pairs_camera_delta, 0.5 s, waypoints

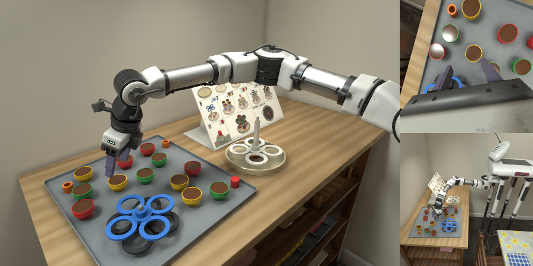R -216 82 681, -30 81 50, 23 -45 86, 66. Base. Camera 482, -4 -89 -46

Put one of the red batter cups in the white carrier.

position x=-76 y=+69 z=-50 rotation rx=-0.6 ry=+7.4 rz=-1.8 | base forward=+0 left=+0 turn_left=+0.0
